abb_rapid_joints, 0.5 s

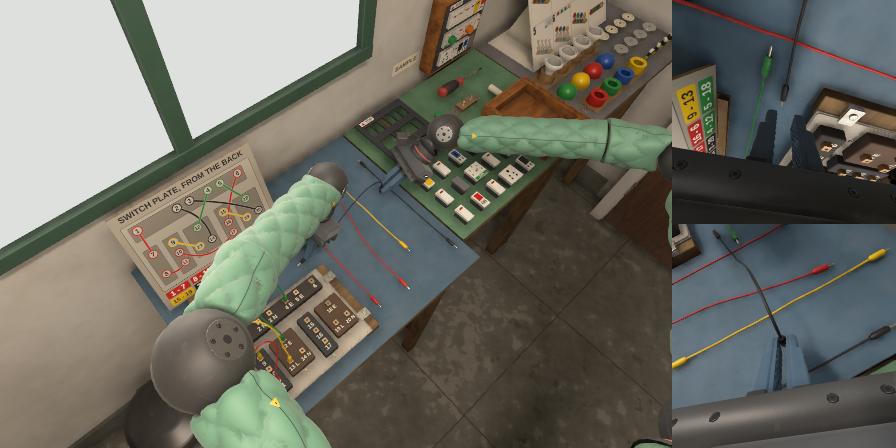R joints 91 63 -103 96 -54 46 -58, 835 -332 42, 22 67 -71, 95 -31 0, 7. L joints 111 5 -127 83 -70 81 -20, 819 -50 57, -3 36 -93, -100 -8 0, 17. Torso joints 582. Base. Camera 394 245 1028, 38 -35 -86, -66 -75 2
T_ROB_R: MoveAbsJ [90.9,62.5,-103.2,95.9,-53.7,46.0,-57.8], vmax, fine, tool0;
T_ROB_R: g_MoveTo 7.3;
T_ROB_L: MoveAbsJ [111.0,5.4,-126.5,82.9,-69.7,80.6,-19.6], vmax, fine, tool0;
T_ROB_L: g_MoveTo 17.3;
Set_torso [582.3];
Set_base [0.0,0.0,0.0];

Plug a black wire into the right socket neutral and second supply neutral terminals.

T_ROB_R: MoveAbsJ [91.0,62.5,-103.2,96.0,-53.8,46.0,-57.5], vmax, fine, tool0;
T_ROB_R: g_MoveTo 0.4;
T_ROB_L: MoveAbsJ [106.0,-4.5,-131.5,72.5,-72.3,98.0,-18.2], vmax, fine, tool0;
Set_torso [581.1];
